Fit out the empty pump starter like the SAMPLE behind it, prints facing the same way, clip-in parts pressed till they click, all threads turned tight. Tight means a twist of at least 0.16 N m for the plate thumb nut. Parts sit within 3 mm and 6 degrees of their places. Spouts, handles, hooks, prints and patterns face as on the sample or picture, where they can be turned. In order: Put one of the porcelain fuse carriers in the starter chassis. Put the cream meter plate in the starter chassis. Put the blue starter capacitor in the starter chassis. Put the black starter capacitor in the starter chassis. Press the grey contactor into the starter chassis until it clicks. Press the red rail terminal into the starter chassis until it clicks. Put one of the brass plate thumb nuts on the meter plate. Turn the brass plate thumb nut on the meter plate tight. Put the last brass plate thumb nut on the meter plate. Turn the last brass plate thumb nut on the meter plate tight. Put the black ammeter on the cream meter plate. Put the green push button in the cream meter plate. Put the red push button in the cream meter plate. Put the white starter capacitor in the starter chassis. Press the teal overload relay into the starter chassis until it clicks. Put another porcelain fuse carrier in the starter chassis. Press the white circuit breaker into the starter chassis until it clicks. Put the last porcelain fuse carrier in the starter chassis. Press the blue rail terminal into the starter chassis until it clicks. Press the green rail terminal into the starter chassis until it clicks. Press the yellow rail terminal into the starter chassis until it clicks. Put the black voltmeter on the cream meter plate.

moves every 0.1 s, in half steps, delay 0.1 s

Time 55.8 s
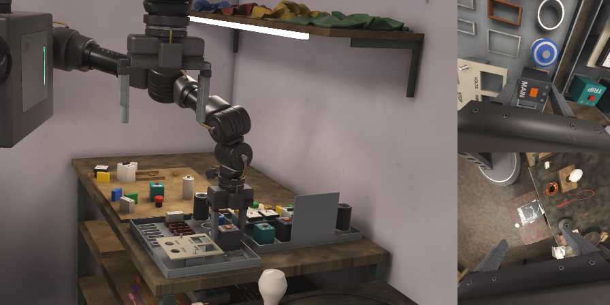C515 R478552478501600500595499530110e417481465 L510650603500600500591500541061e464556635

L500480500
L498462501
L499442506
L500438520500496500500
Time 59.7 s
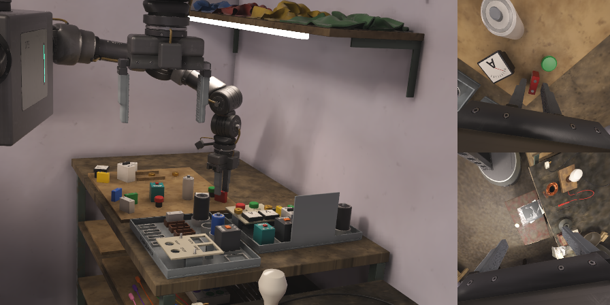C515 R478552478501600500595499530110e417481465 L505652692500600500558501581030e454551707

L500508500502500499470
L500502500
L498502501500500500500
hold
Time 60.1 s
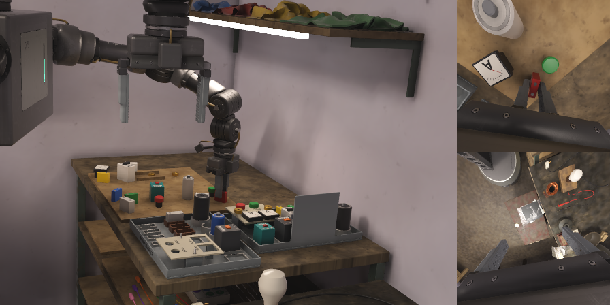C515 R478552478501600500595499530110e417481465 L505654692500600500558500581014e454553706

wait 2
L500500500
L500494500
L498484497500502500500
L492464489500510500500e498466511
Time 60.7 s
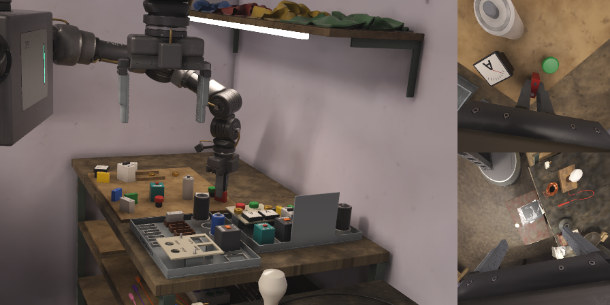C515 R478552478501600500595499530110e417481465 L505654692500600500558500581013e454553706

L484448475500520500500
L468448451500542500500
L451462429500562500500
L440480407500580500500
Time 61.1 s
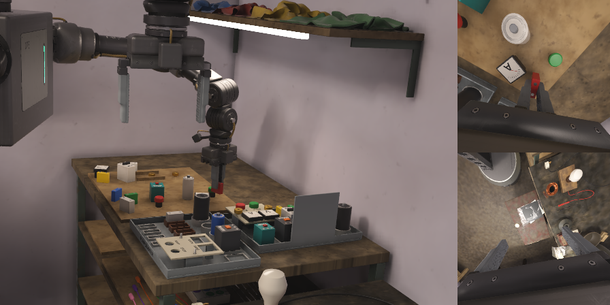C515 R478552478501600500595500530110e417481465 L500644685500600500574500567013e453546709

L434494399501586502500
L430500395500590503500e520484467
L429500393498592501500e525484461
L431500392498594501500
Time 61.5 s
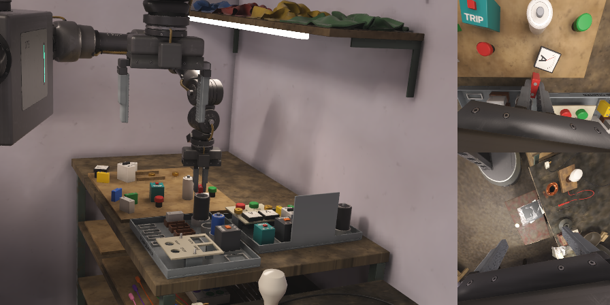C515 R478552478501600500595500530110e417481465 L488643667500600501598500520013e455542706

L429502396500592500500
L430498395500592500500
L430502395500590500500
L433510398498588501500e531504409
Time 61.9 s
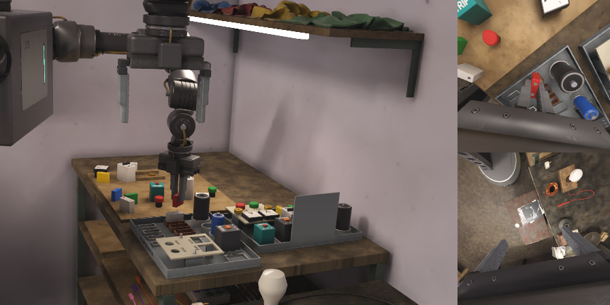C515 R478552478501600500595499530110e417481465 L472643643501600500586500448013e461540695

L436520405500582503500
L449532423500566500500
L463542445500546500500
L481534472500526500500
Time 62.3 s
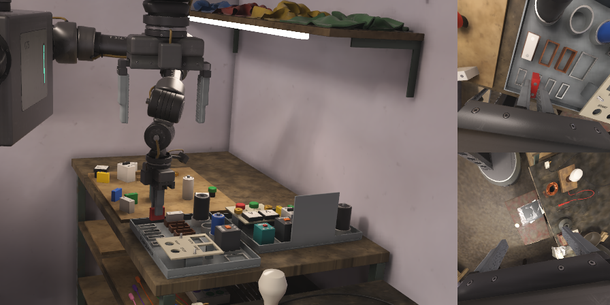C515 R478552478501600500595499530110e417481465 L461648625500600500548500412013e466543676

L493522490500512500500
L500510500
L498504501
hold
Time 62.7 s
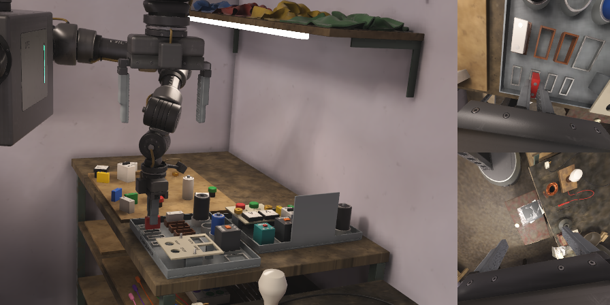C515 R478552478501600500595500530110e417481465 L459652623500600500540500409013e467547672

hold
hold
L500504500
L497508500498500501500
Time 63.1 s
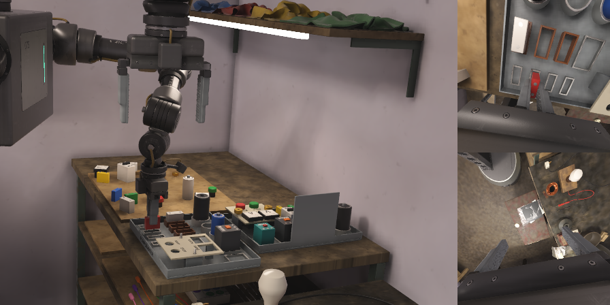C515 R478552478501600500595499530110e417481465 L459652622500600500541500409013e467547672

L497510500
L500508500
L500508500
L500510500
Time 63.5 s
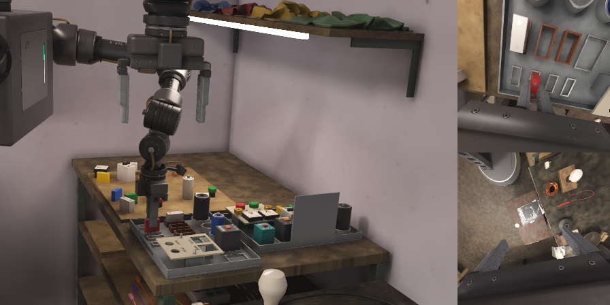C515 R478552478501600500595499530110e417481465 L459654622500600500541500409013e466549672

L500512500
L500516500
L500518500
L498526501
